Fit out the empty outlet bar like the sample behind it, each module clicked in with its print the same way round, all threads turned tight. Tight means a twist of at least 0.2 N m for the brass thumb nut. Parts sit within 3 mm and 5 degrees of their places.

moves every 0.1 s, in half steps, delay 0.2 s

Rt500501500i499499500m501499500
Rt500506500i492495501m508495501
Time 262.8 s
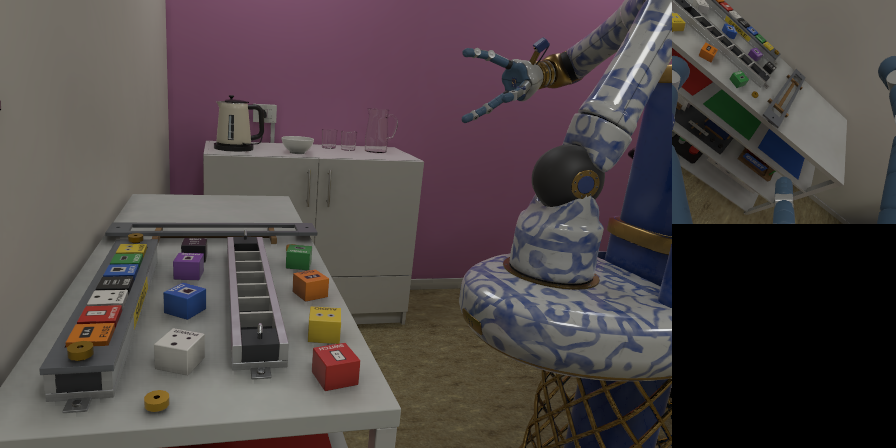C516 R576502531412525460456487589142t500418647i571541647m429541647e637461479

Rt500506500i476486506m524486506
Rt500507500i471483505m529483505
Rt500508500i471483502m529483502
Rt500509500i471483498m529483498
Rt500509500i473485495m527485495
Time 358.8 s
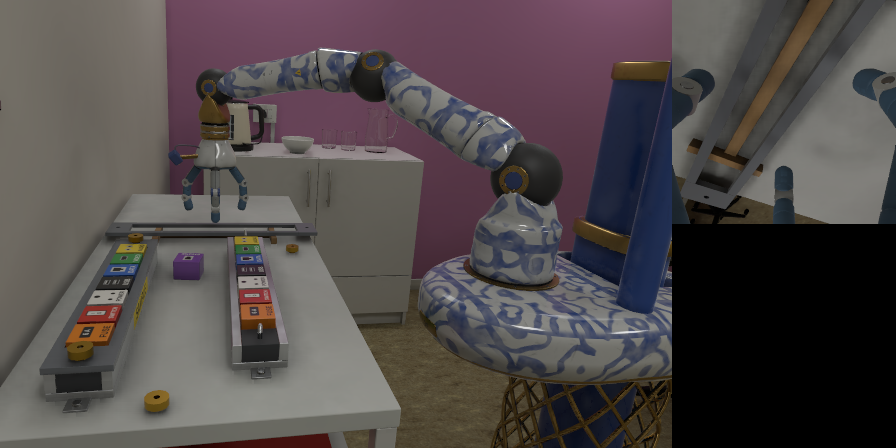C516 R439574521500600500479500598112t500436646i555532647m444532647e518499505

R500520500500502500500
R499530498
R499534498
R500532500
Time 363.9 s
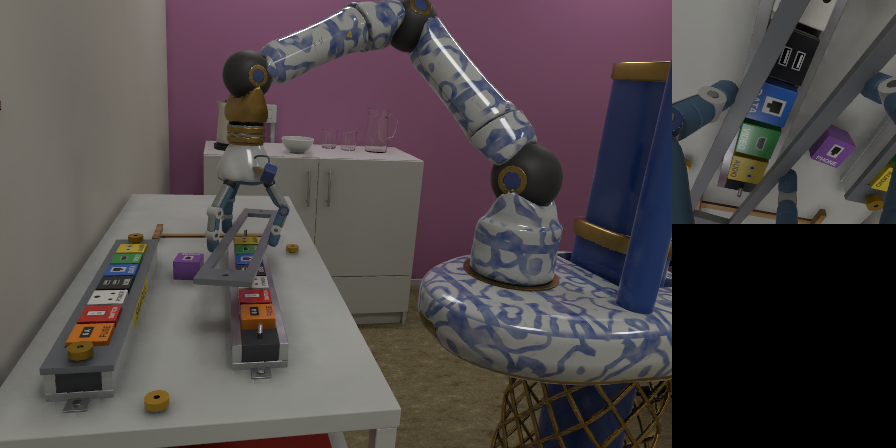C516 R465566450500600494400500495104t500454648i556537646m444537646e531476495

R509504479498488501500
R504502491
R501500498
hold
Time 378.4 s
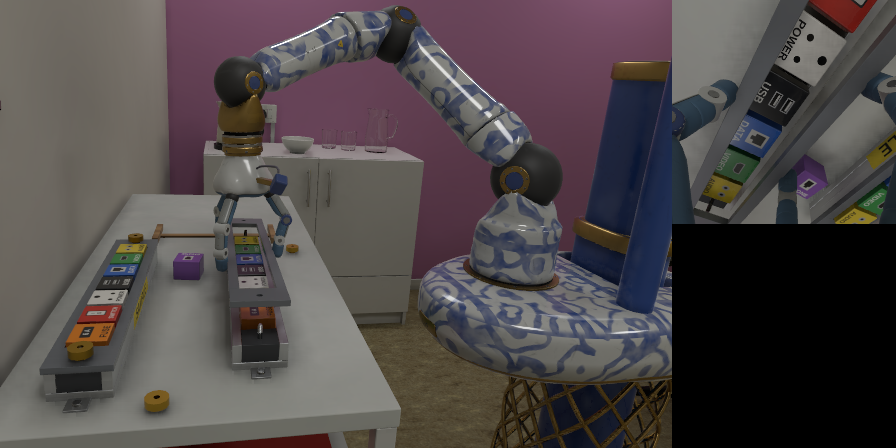C516 R468568441507600496402506479104t500453649i556537646m445536646e524481494

hold
hold
R502502501498500501500
R505504503
R505506503498500501500
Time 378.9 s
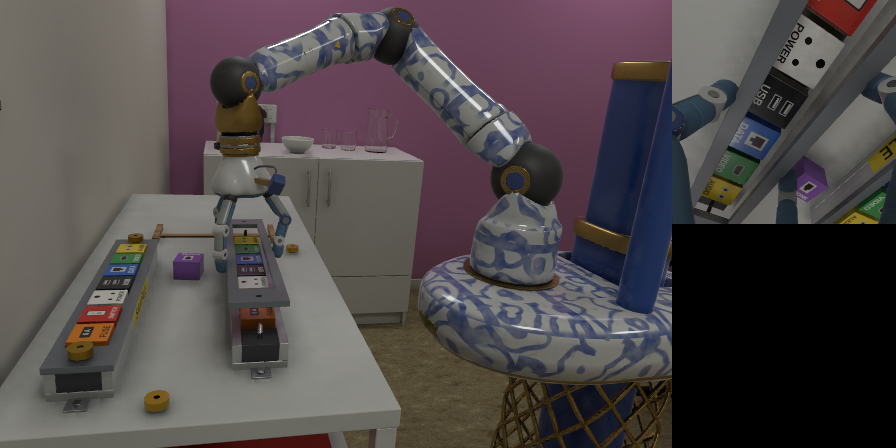C516 R468568441508600496402507479104t500453649i556537646m445536646e523482493

R502506501
R500506500
R500508500498500501500
R500510500
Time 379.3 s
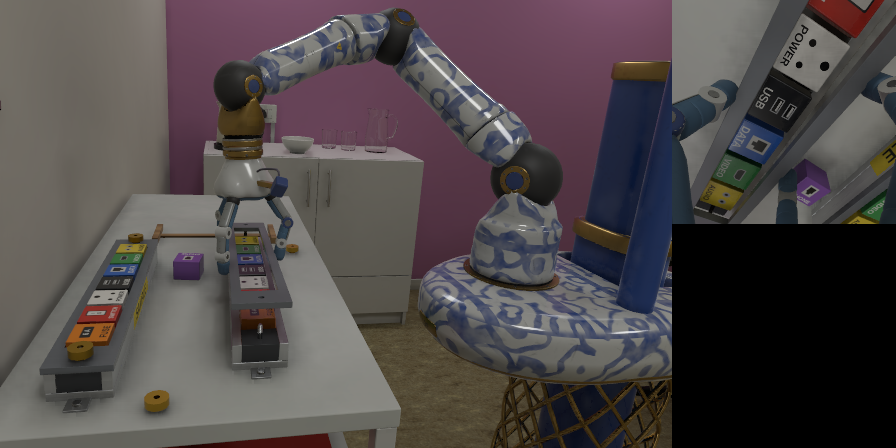C516 R468570441507600495402506479104t500453649i556537646m445536646e524482495

R501510502
R500506500
hold
hold
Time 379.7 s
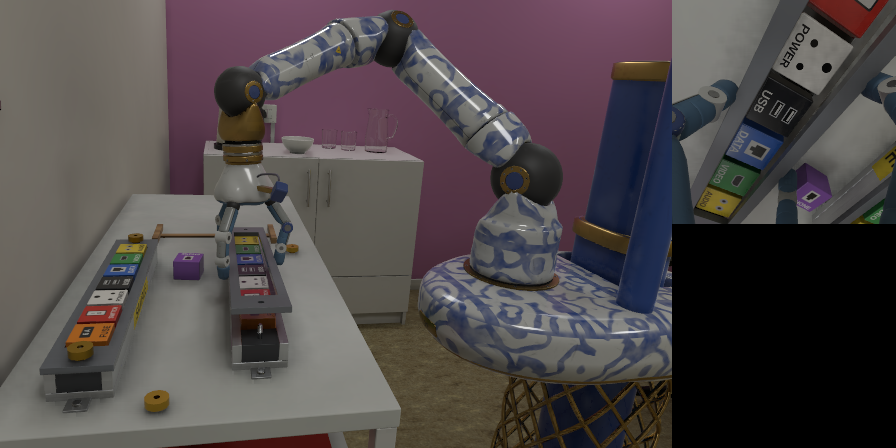C516 R468572442507600494402506479104t500453649i556537646m445536646e523483495

R502506499
R502512499502500499500
R500512500
R499510498504500501500
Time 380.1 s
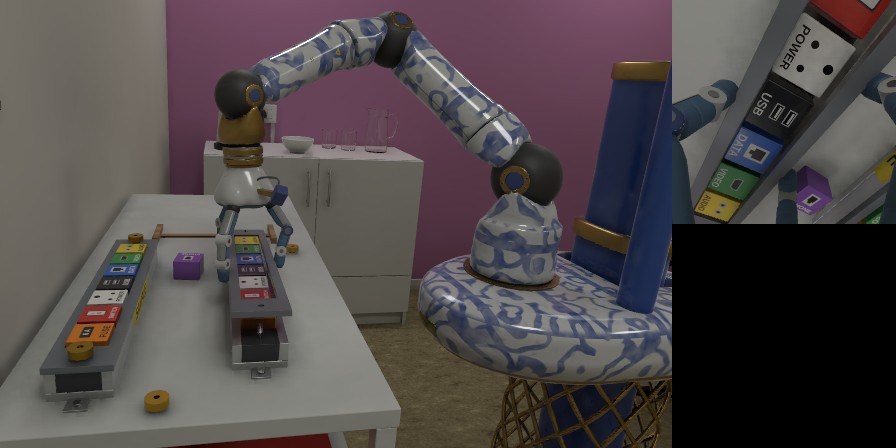C516 R468573442507600494402506479104t500453649i556537646m445536646e523483495

R500510500504500501500
R502508499504500501500
R502508499504500501500
R499508498505500503500
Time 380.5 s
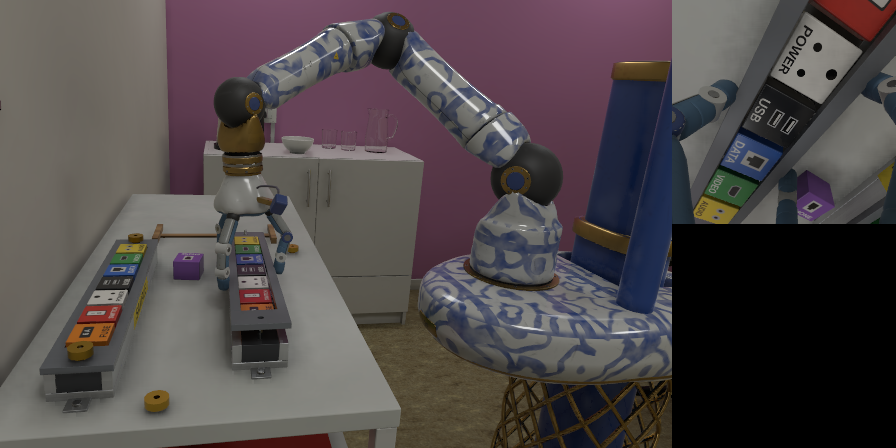C516 R468576441507600497402506480104t500453649i556537646m445536646e522484494

R499508498504500501500
R500506500
R500504500502500499500
hold
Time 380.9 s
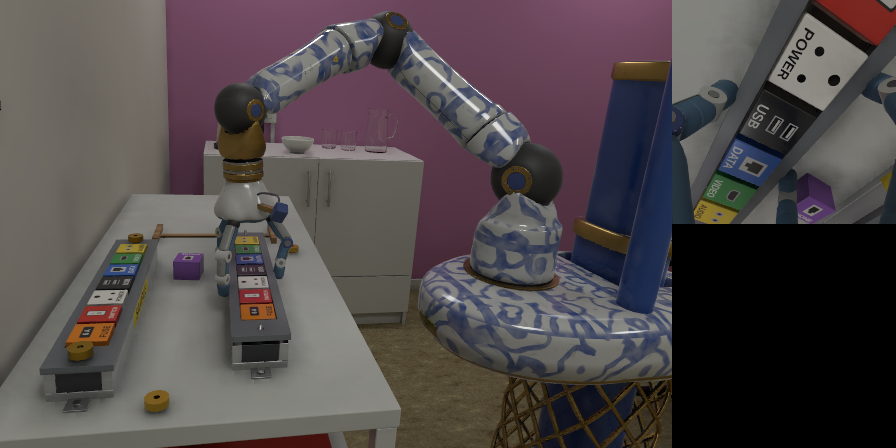C516 R468578441506600500402506480104t500453649i556537646m445537646e521484493

R500498500
hold
hold
hold
Rt500493500i497499502m502499502
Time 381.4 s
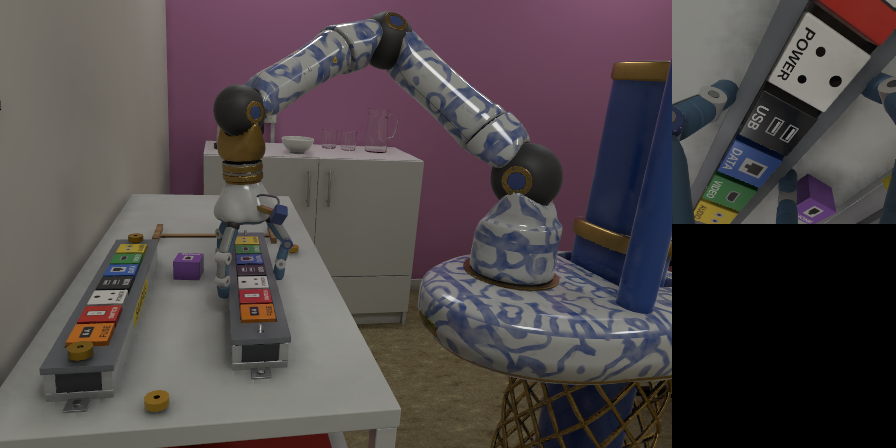C516 R468578441506600501402506480104t500453649i556537646m445537646e521484492

Rt500492500i497498502m503498502
Rt500491500i497498502m503498502
Rt500495500i497497502m503498502
Rt500498501i498498502
Rt500501501i500498501m501499501
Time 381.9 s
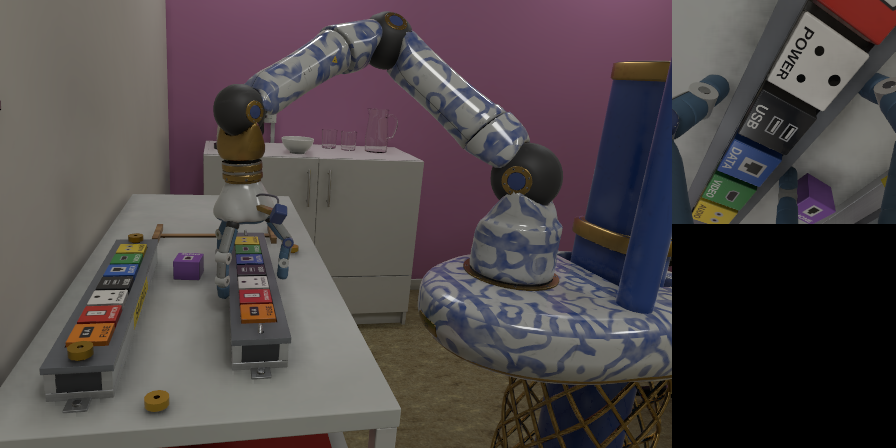C516 R468578441506600501402506480108t500445649i555537648m446536648e521484492

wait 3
R498494501t500498497i504497498m491500498
R496488499t500503497i499494498
R498478499t500505497i497494498m492500498
R499472496t500506499i494494499
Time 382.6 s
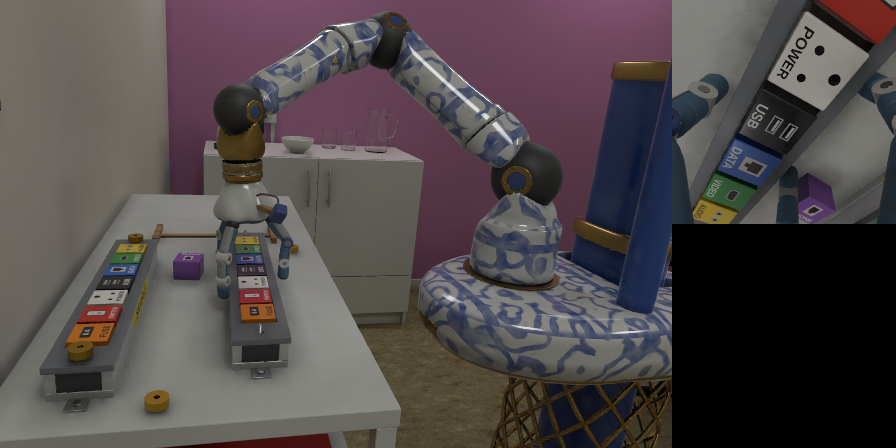C516 R468577441506600501402506480109t500445649i555536649m445536649e521484492

R498460486i492493499
R494456471501498502500i490494500
R492466446i490494500
R488484425499498502500t500501500i489494500
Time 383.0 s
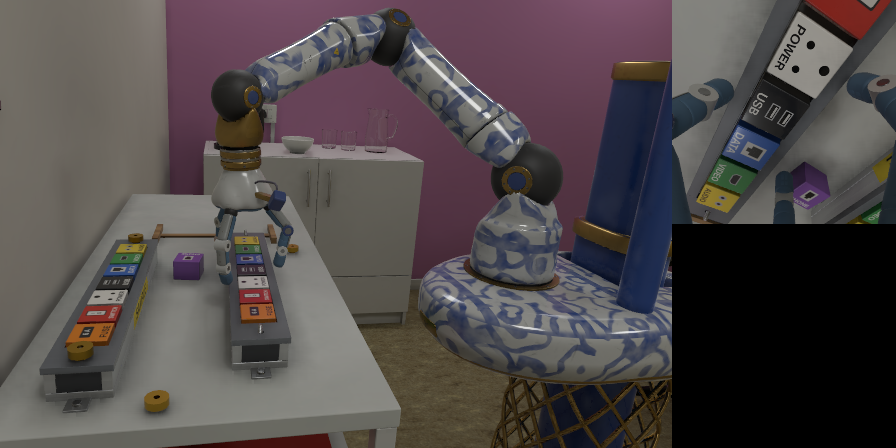C516 R468571440506600500402506480104t500450647i550529647m437536647e522482491

R482494401499498502500t500502500i490494500
R480498387499498502500t500503500i490494500
R478500382499496504500t500503500i490494500
R478500380t500507500i490494500
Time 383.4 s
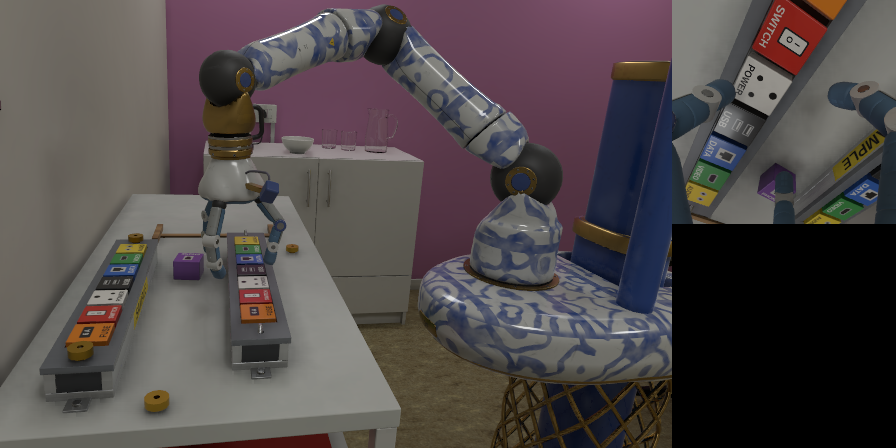C516 R465567425505600500403505478094t500452647i538522647m437537647e517483482

R480498381499498504500t500511500i496497500
R480498379499496504500t500512500i496497500
R479498383497496505500t500513500i496498500
R480500387t500502499i495498499m505497501
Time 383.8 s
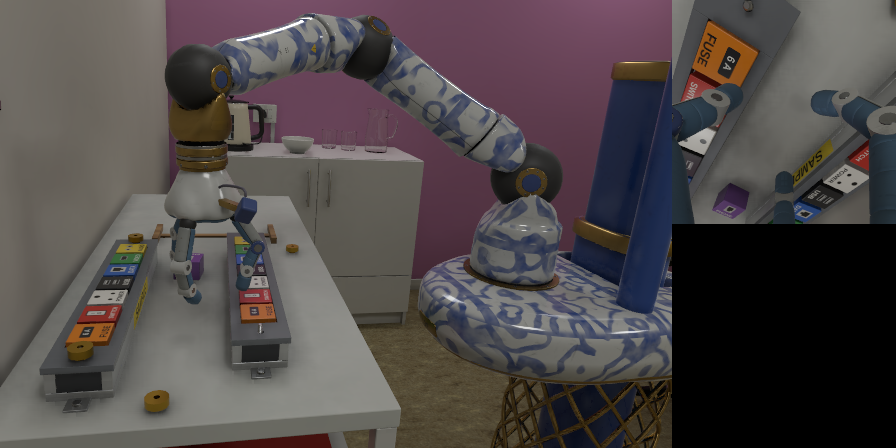C516 R461567400503600501403503476080t500459647i527516647m437537647e509490463

R482508403499498504500t500504498i491495497m512493501
R485518423499498504500t500504500i499500500m503498500
R490530449t500504501i502501501m504497499
R493536473t500503501m506496499
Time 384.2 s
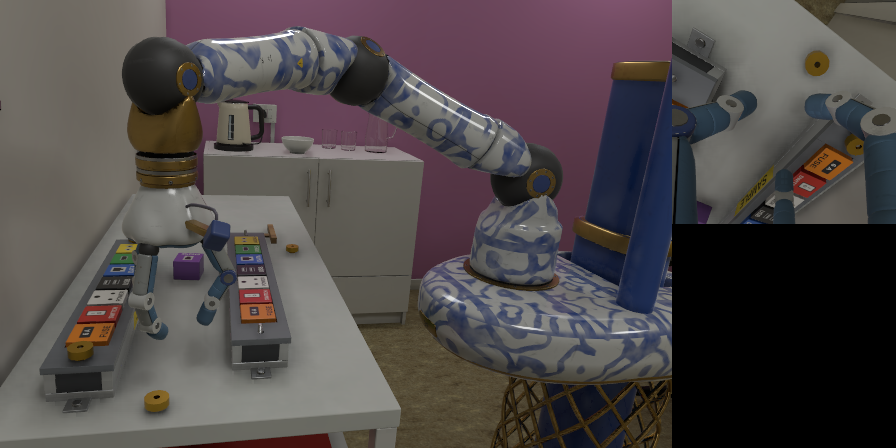C516 R458568377502600501403502474067t500468646i522513646m442534647e506499442

R495534489t500501500m509495499
R499522496m510494500
R500510500m511494500
Rm511494500
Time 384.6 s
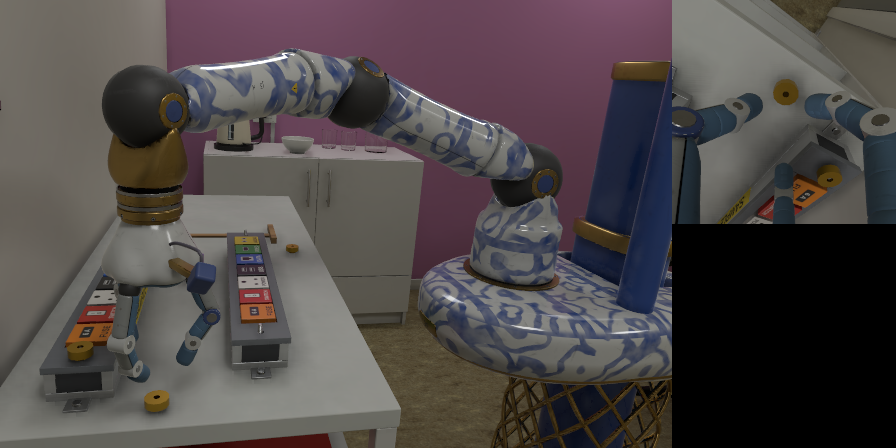C516 R456575369500600500403501474058t500473647i523513647m450529646e505506434

Rm510494500
Rm510494500
Rm510494500
Rm510494500
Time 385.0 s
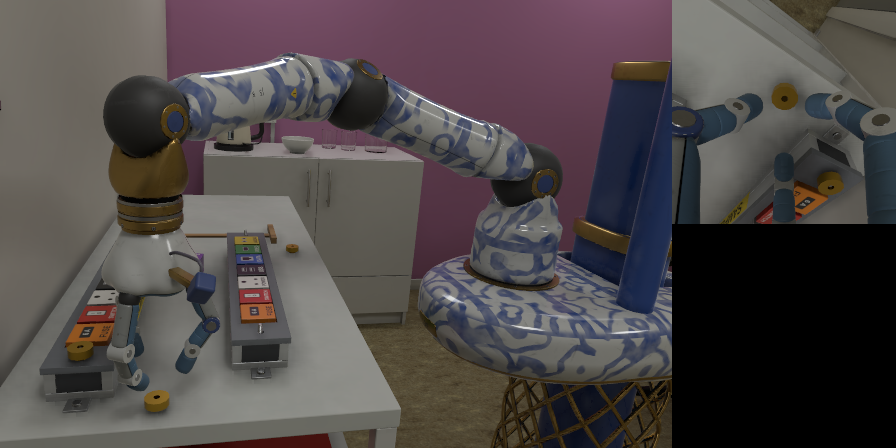C516 R456576369500600500403500474049t500473647i523514647m462522647e505506434

Rt500502499i498499499m501499499
Rt500505499i494496498m503498499
Rt500499500i501500500m504498500
Rt500498501i502501501m503498501
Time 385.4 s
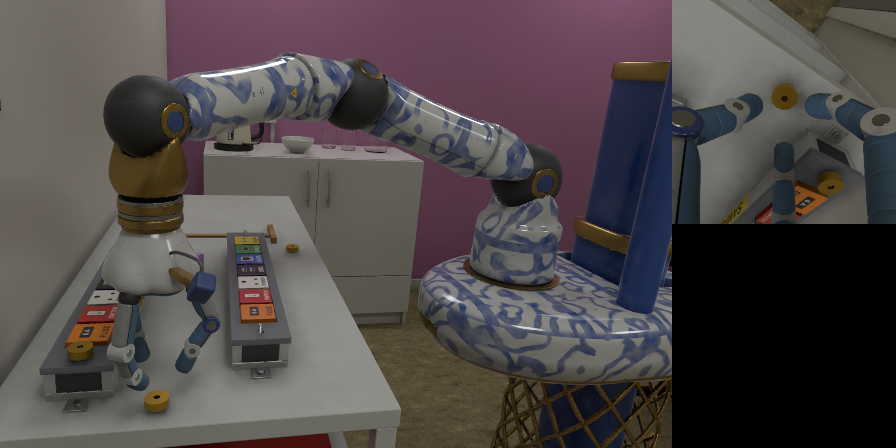C516 R456576369500600500403500474041t500473646i523513646m472516646e505506434

Rm503498501
Rm502499500
R500502500
R499512498
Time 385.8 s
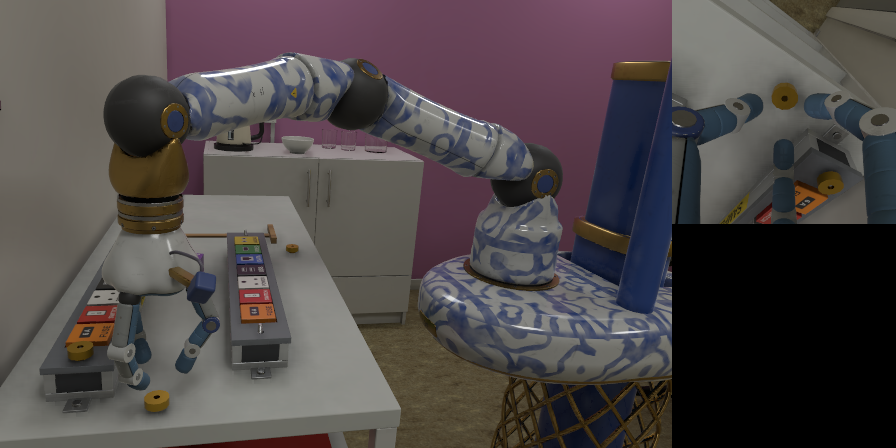C516 R456576369500600500403500474039t500473647i523513647m475514647e505506434

R499522498
R499532496
R501538498498498501500
R501532498
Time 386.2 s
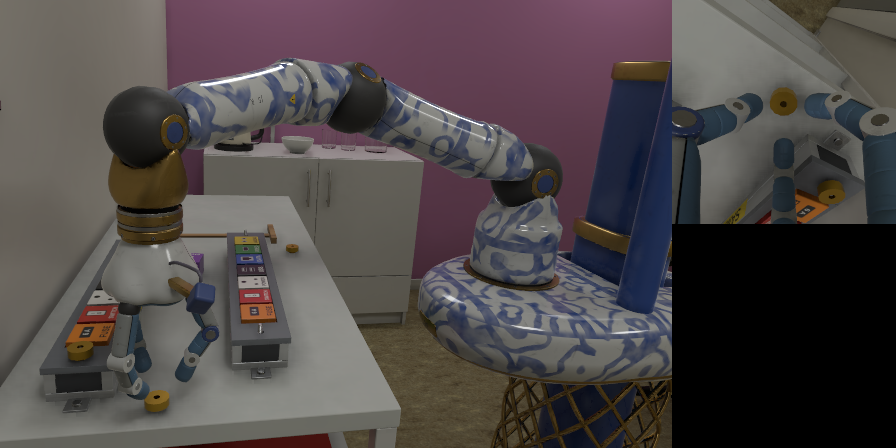C516 R456579369500600500403500474038t500473647i523513647m476514647e505507434

R498518501
R500508500
hold
hold
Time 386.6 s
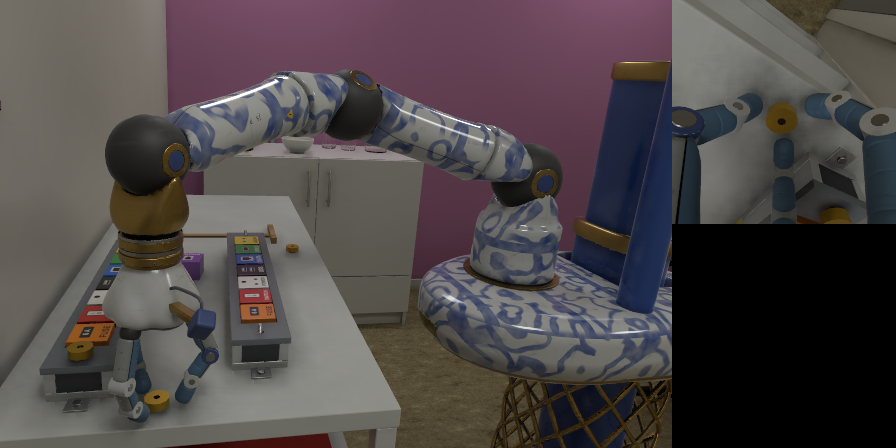C516 R456585368500600499404500473038t500473647i523513647m476514647e504510434

Rt500501500i499500500
Rt500507500i494497500m505497500
Rt500512500i490494500m510494500
Rt500512500i490494500m510494500
Rt500506500i495497500m506497500
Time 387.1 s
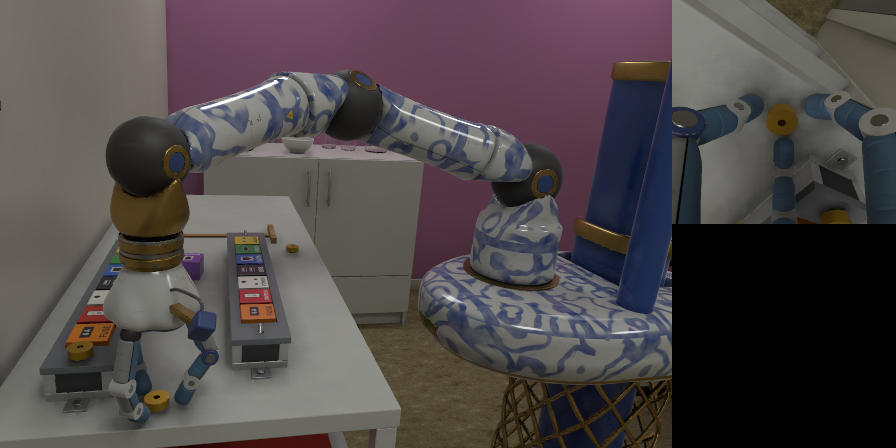C516 R456585368500600499404500473035t500475647i522513647m477513647e504510434

Rt500503498i497498498m503498498
Rt500506497i493496496m507496496
Rt500508496i490494495m509494495
hold
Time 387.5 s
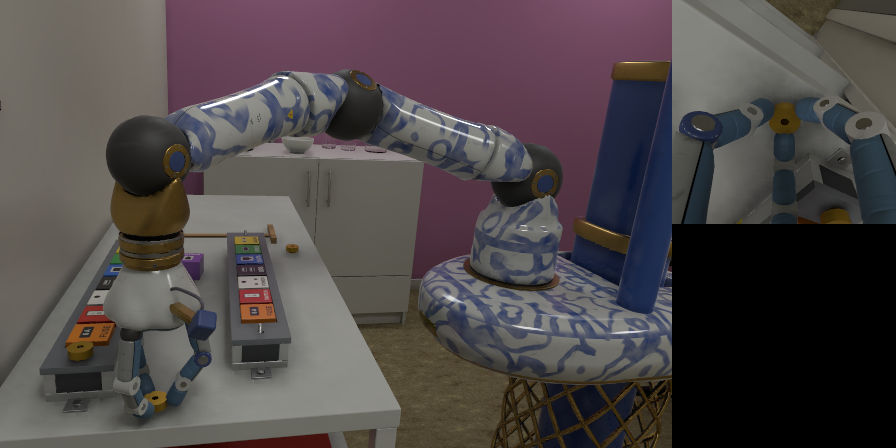C516 R456585368500600499404500473022t500482648i516509648m483510648e504510434

R500492500
R500482500
R501462502
R501444502
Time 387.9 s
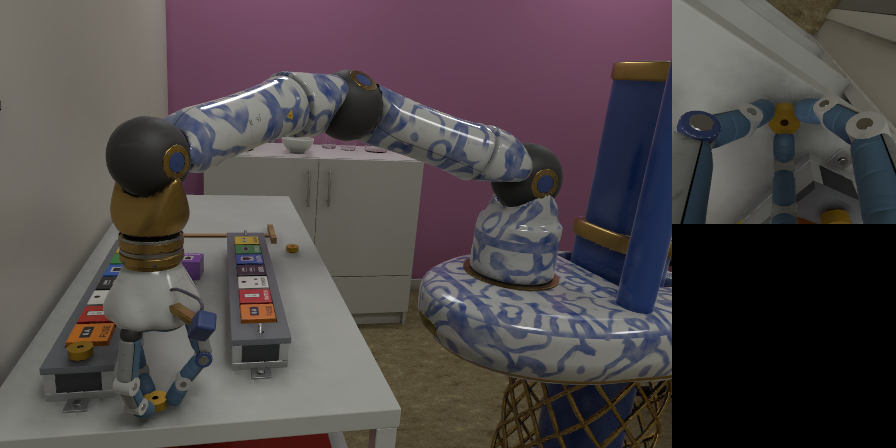C516 R456584368500600499404500473020t500483647i515509647m483510647e504510434

R506432507500496500500
R517428516501490498500e517454516
R532440533502480499500e513444542
R547458550500468500500e512440567
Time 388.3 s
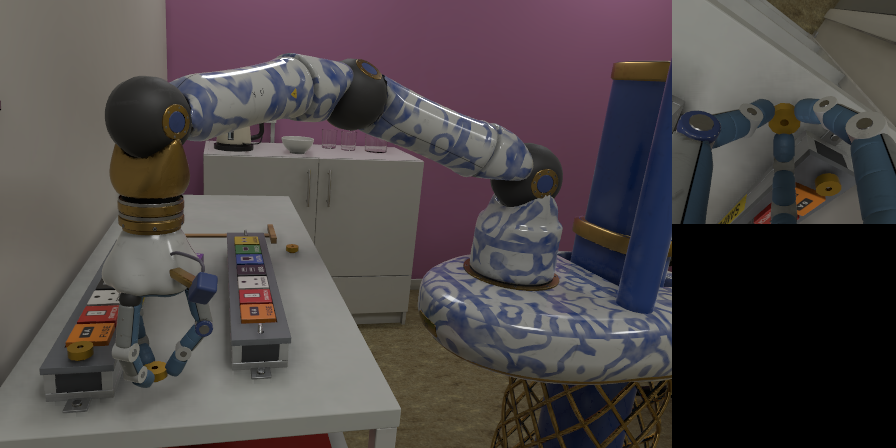C516 R457574369500600499404500472020t500483647i515509647m483510647e505505435

R561478564502458499500
R572492574501452498500
R571498572501452498500
R561502564501458498500
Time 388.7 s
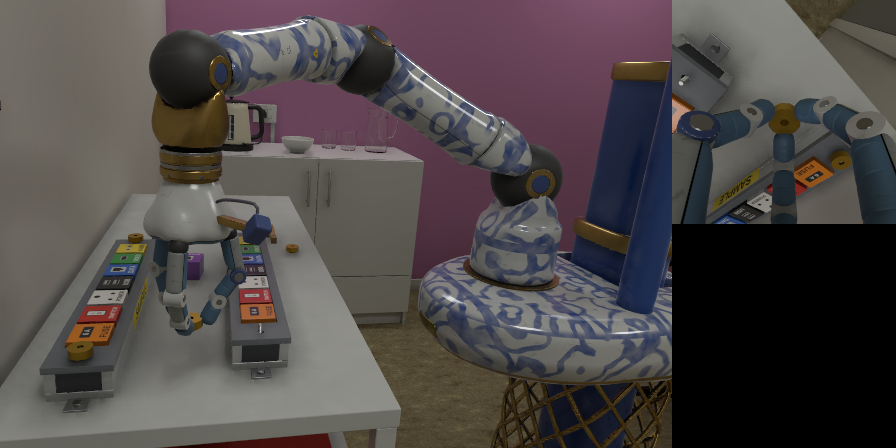C516 R465565378499600500412499453020t500483647i515509647m483510647e508493448

R545506546501468498500
R531506531501480498500
R515506517501490498500
hold
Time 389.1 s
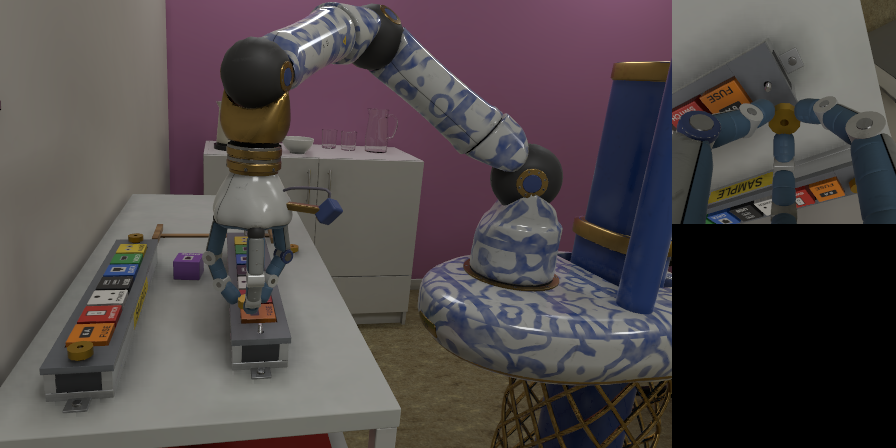C516 R478565391500600500430499428020t500483647i515509647m483510647e512485464

hold
hold
R502508499
R502516499
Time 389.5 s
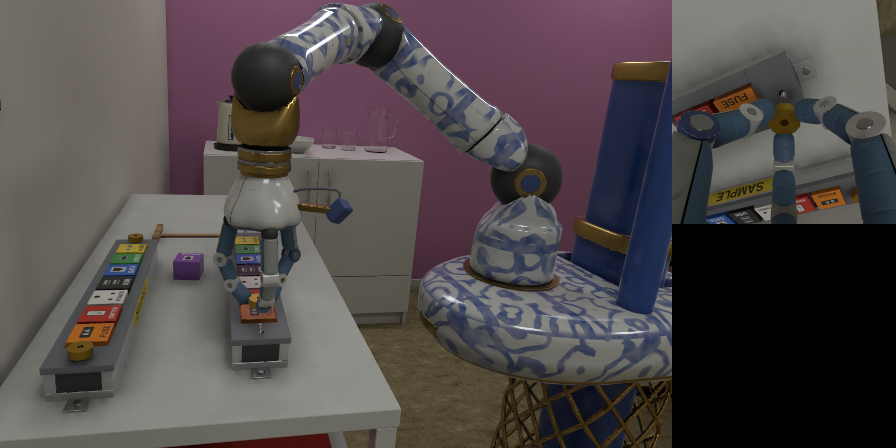C516 R480565394500600500433500425020t500483647i515509647m483510647e513484466

R501522502
R501522502
R501518502
R500512500
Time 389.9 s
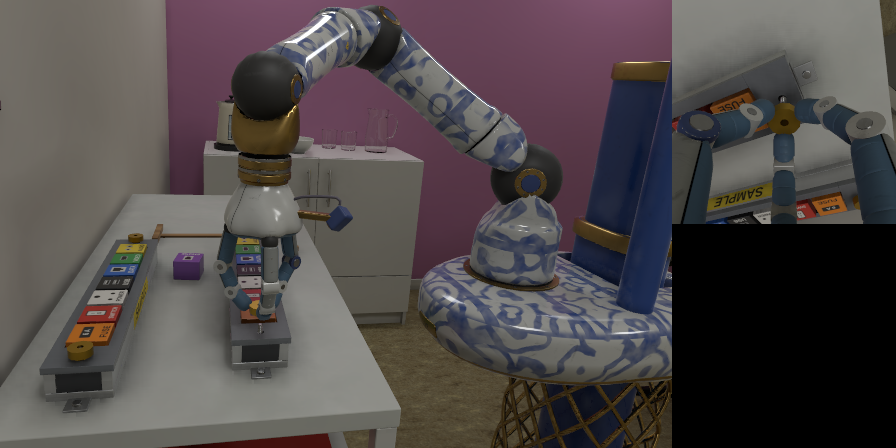C516 R480568393501600500433501425020t500483647i515509647m483510647e512485466

R500510500
R500508500
R500506500
hold
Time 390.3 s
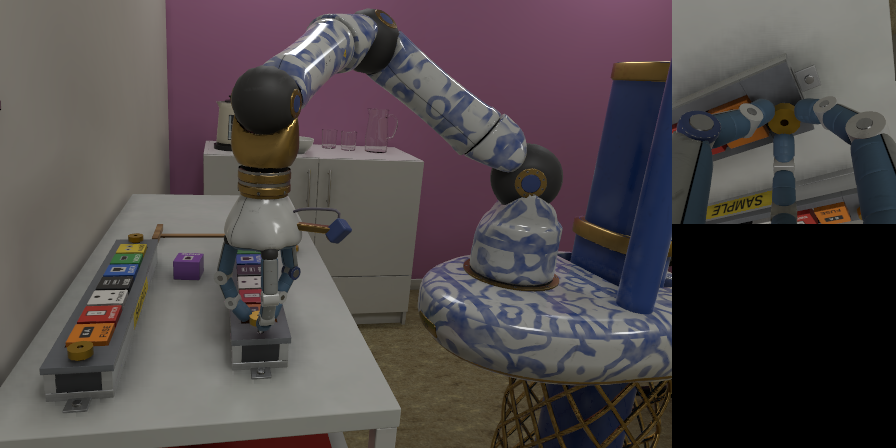C516 R480572394501600500433501425020t500483647i515509647m483510647e511487466

Rt500506497i493495496m507496496
Rt500505498i494496497m506496497
R501500502500508500500t500506497i493495496m507496497
R501504502498546501500t500507496i491494495m508495496
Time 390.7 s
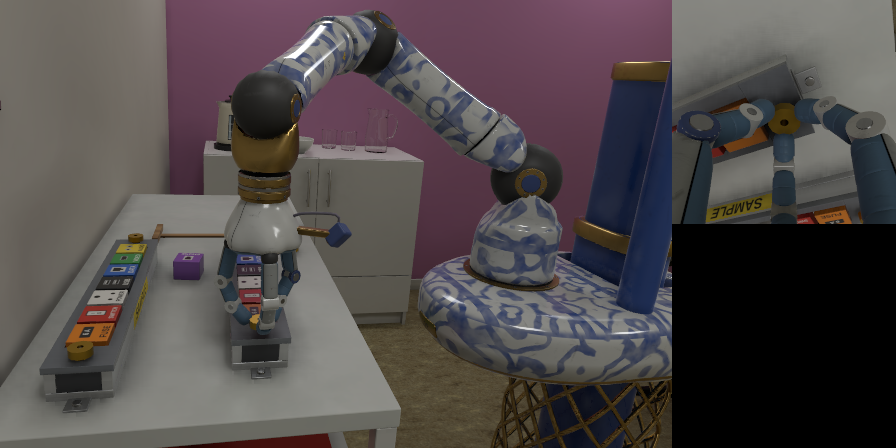C516 R480573394501600500433501425020t500483647i515509647m483510647e511487466

R500506500498588501500m509495496
R500504500500612500500t500508497i490495495m509494496
R500504500500616500500t500509496i488494494m510493495
R500504500501616502500t500510496i487494494m510492495
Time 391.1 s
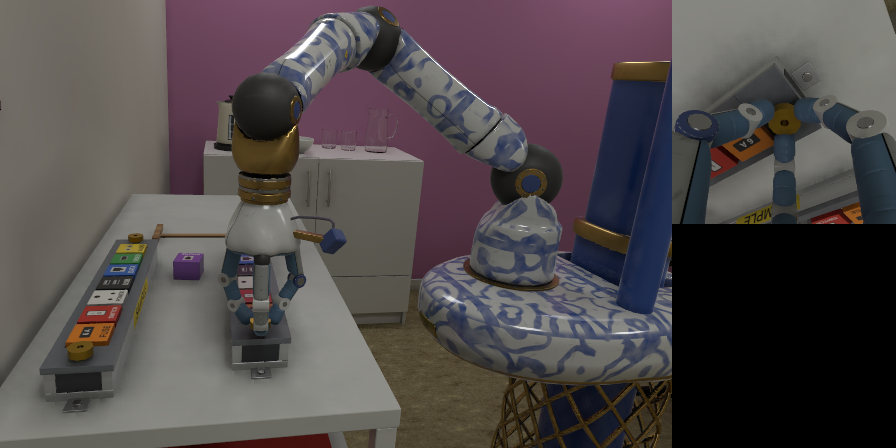C516 R480573394501600500413500450020t500483646i516508646m484510646e512485465

R501504502501618502500m511492494e526468472
R501504502498618501500
R501504502498618501500
R501502502500616500500
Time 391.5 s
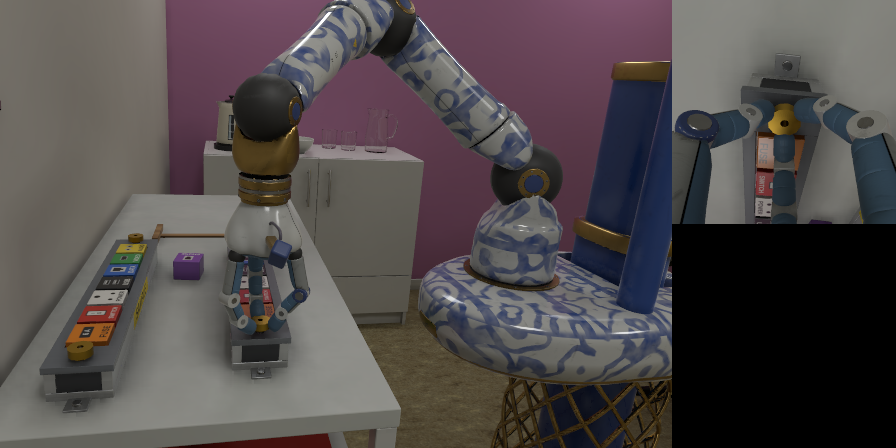C516 R480573394500600500405500532020t500483646i516508646m484510646e517479460

R502504501500616500500
R502504501500616500500
R502502501500616500500e511492487
R501504502500618500500e501500498
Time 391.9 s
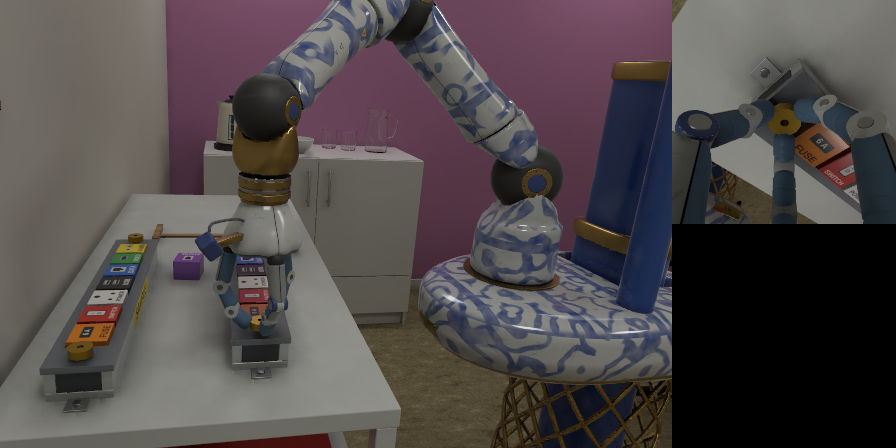C516 R480573394500600499461501592020t500483646i516508646m484509646e522474455

R501504502500618500500e498502501
R502504501500616500500t500511495i486495493m509493495e498502499
R502504501500614500500e499500496
R502502501500616500500e501500496
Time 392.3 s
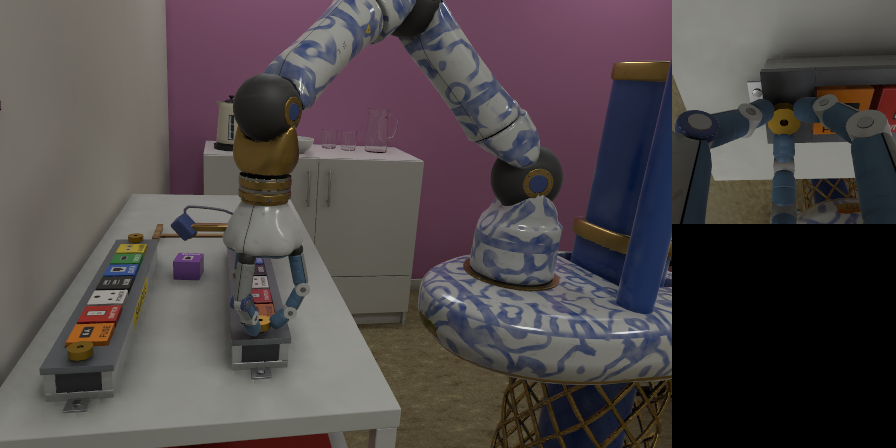C516 R480573394500600499544501590020t500483647i516508646m484509646e523473453

R502502499500616500500e499502496
R502504499500618500500e497502497
R502504499500618500500e497502497
R502502499500618500500e498502499
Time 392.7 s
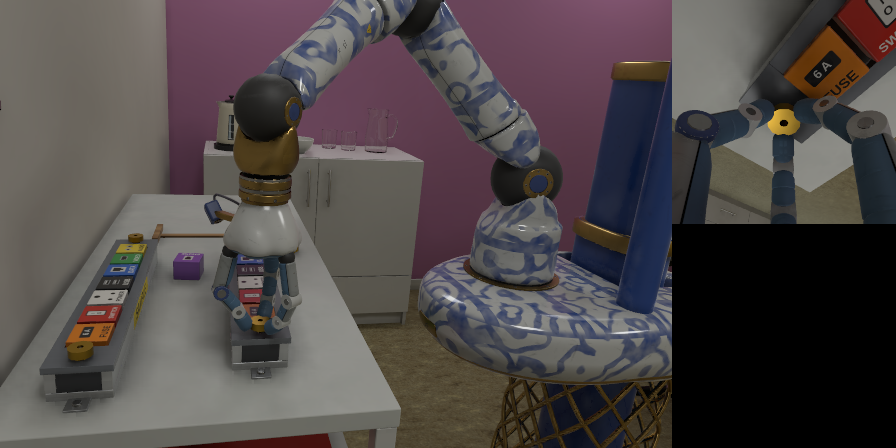C516 R480573394499600500596501527020t500483647i515508646m483509646e524473453

R502502499500616500500e496504499
R502504499500616500500e498502499
R502504499500616500500e498502499
R502502499500618500500e498502499
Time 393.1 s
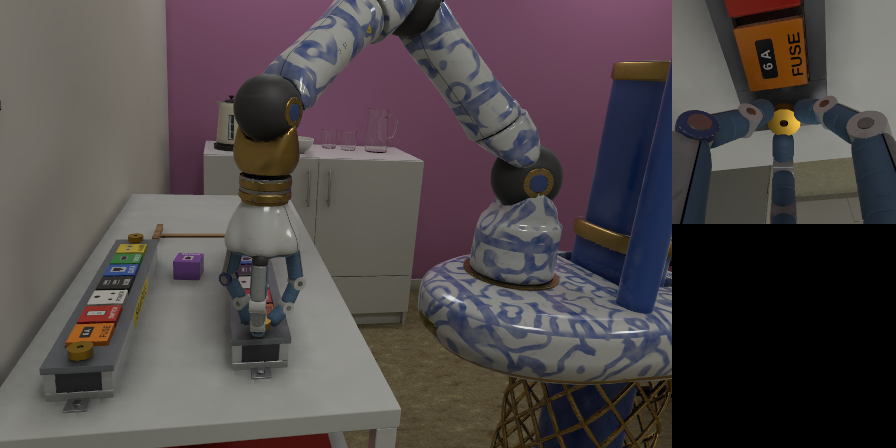C516 R480573394499600500583501445020t500483647i515509646m483509646e523473453

R502502499499616498500
R502504499498616501500i488493494m512493495
R502502499498608501500
R502502499500570500500
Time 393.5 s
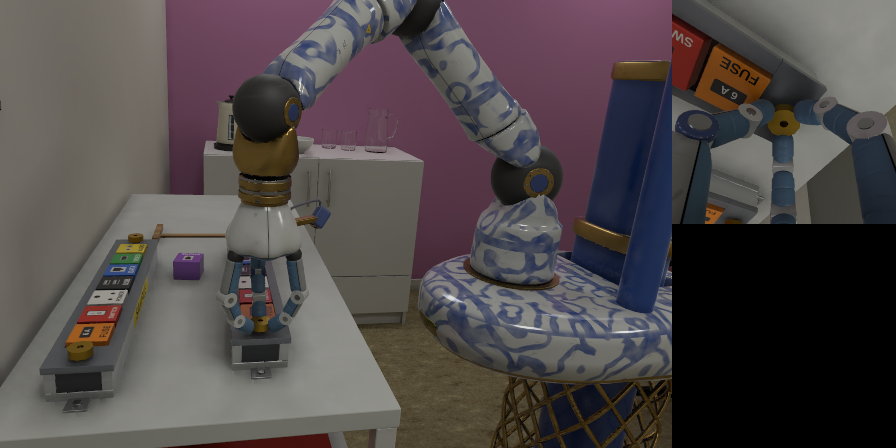C516 R480573394500600501514501401020t500483646i515509646m483509646e524473452

hold
hold
R500504500499500498500
hold
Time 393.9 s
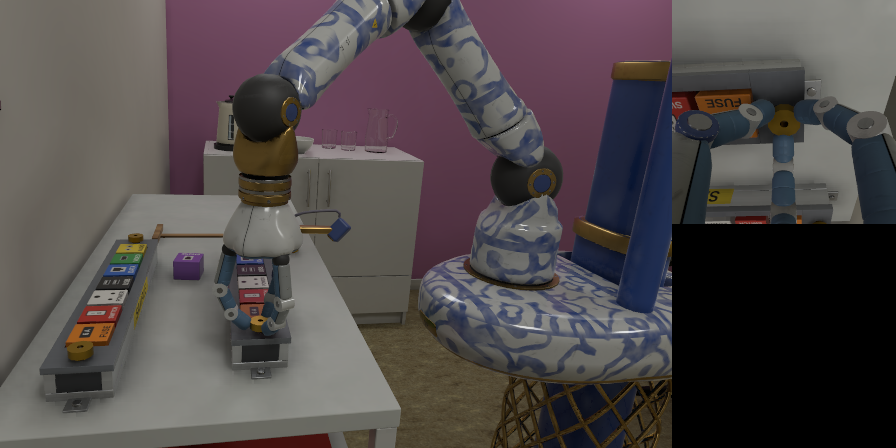C516 R480573394500600500463500407020t500483646i515509646m483509646e527471448

hold
R500496500t500508497i491495496m509495496
R500492500500490500500t500503499i497498499m503498499
R500492500500450500500t500499500i500500499m499500500
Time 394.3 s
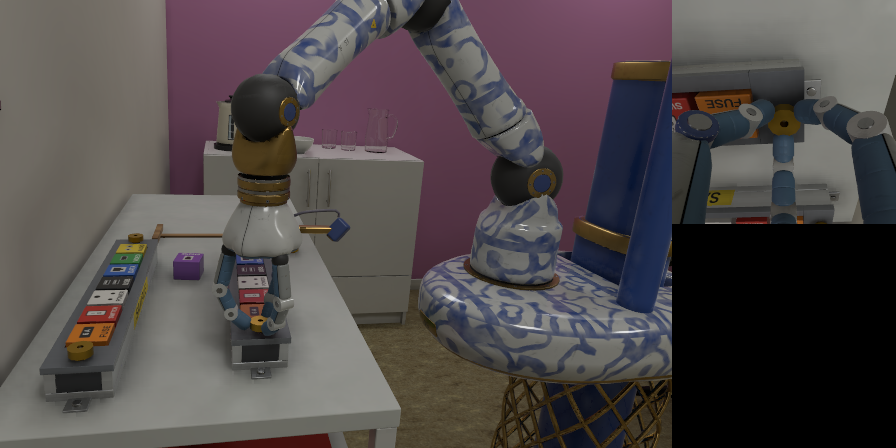C516 R480573394501600500463500407020t500483646i515509646m483509646e526471448

R500492500500406500500i501500500
R498496501500382500500t500499499i501500499m499501499
R498500501500378500500t500498500i502501500m498502500
R500502500502378499500t500496500i503502500m497502500e475522530
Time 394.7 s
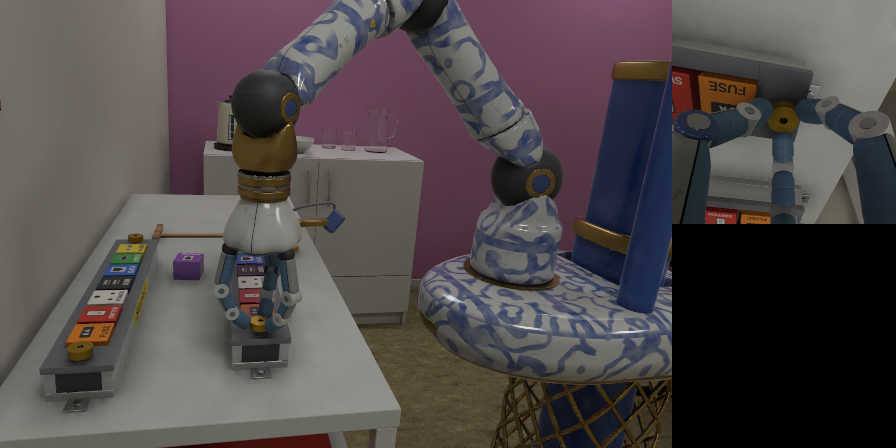C516 R480572394500600500496500400022t500481647i516510646m482509647e525471450

R500500500502376499500t500497500m499501500
R500500500500378500500t500498500
R500500500500380500500t500499500
R500500500502380499500t500499500i501500500m500501500
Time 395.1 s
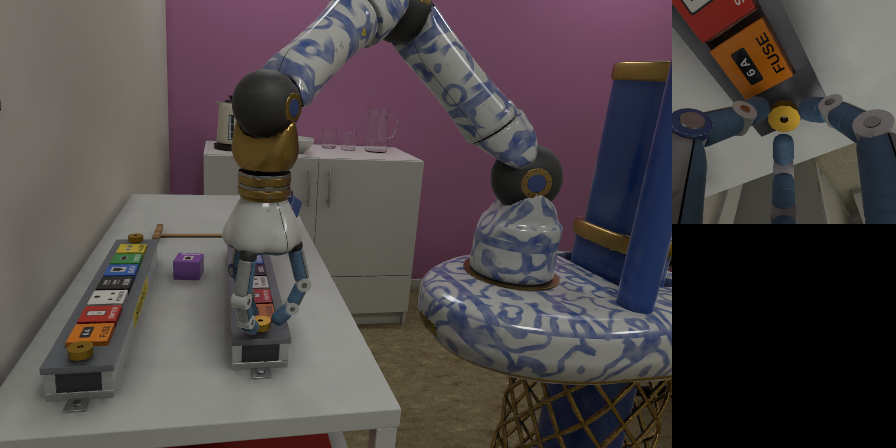C516 R480572394500600501576500434028t500478647i519511646m480511646e520476456

R500500500502378499500
R502502499501376498500
R501500502499378498500
R500500500500378500500e474534528
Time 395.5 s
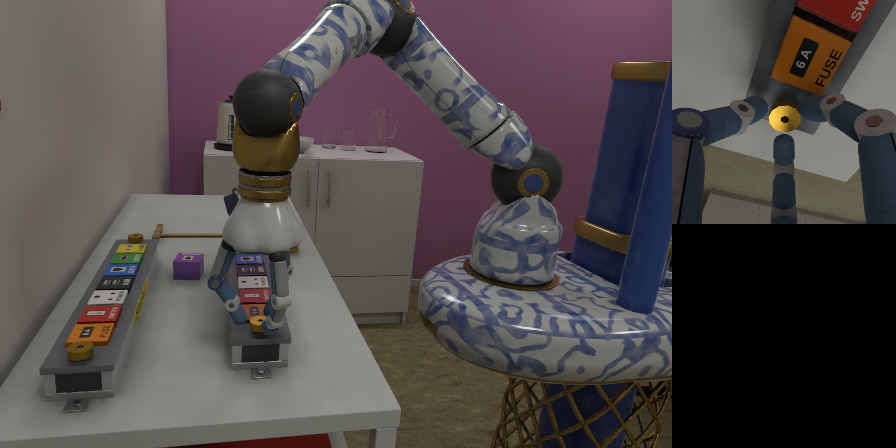C516 R480572394499600501599501517030t500477647i520511646m480512646e516480461

R501500502500378500500
R500500500502378499500
R500500500502378499500
R500500500502380499500
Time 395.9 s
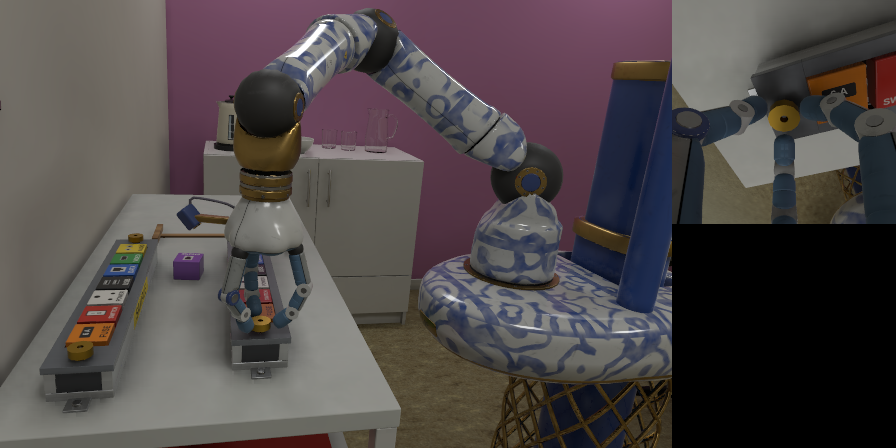C516 R480572394499600500549501587030t500477647i520511646m480512646e511487467

R500500500501380498500
R500500500501378498500e481540513
R500502500500378500500
R500500500500378500500
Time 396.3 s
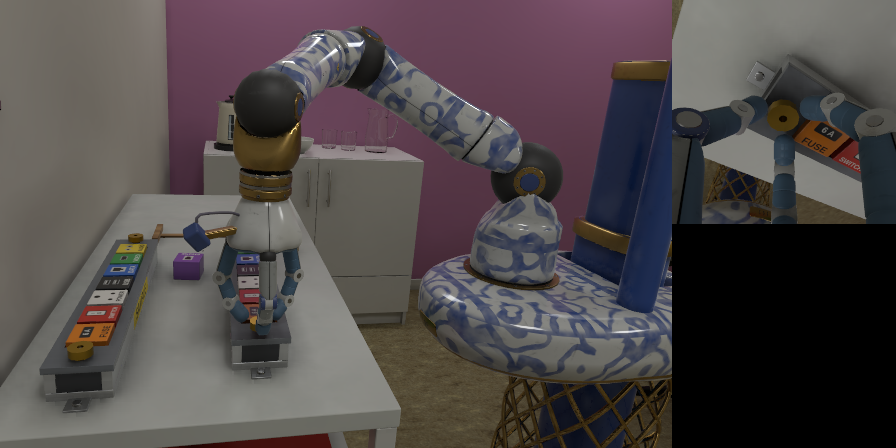C516 R480572394500600500464500593030t500477647i520511646m480512646e507494470

R500500500502378499500
R500500500502378499500e485534506
R500500500502378499500
R500500500502380499500
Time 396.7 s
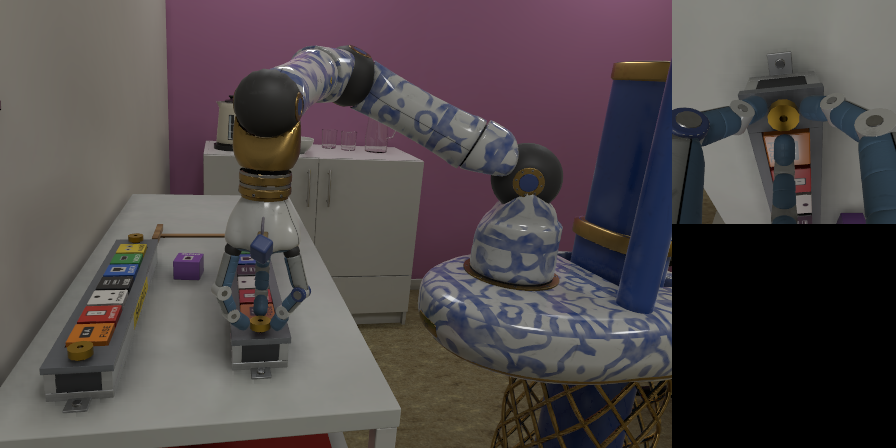C516 R480572394500600500405500531030t500477647i520511646m480512646e504501472

R500500500502378499500
R500504500501378498500e490532501
R500504500502386499500
R500504500502426499500
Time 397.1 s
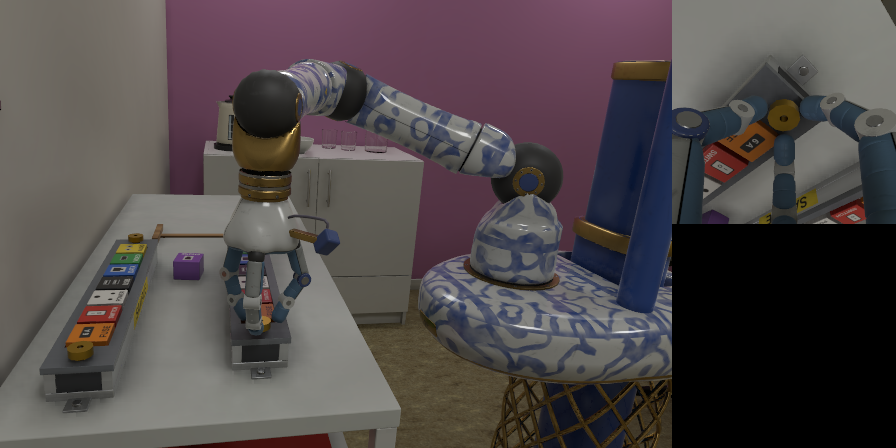C516 R480573394500600500416500445030t500477647i520511646m480512646e501507473

hold
R500500500500496500500
hold
R502500499t500503500i498499500m502499500
